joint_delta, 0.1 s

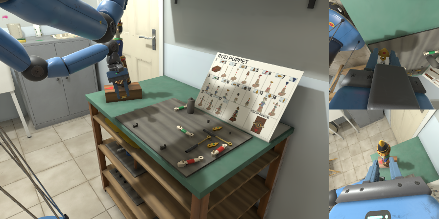R joints -17 62 80 27 -109 153, 690 71 481, 32 55 -77, 87 -50 1, 31. L joints -18 31 73 15 -100 70, 583 -8 99, -3 -26 -96, 75 -64 15, 35. Torso joints 673. Base. Camera -120 -724 520, 74 50 -45, 56 -83 0

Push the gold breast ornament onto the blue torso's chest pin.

R500489495495515496469 L530497509548506547490 B500500500
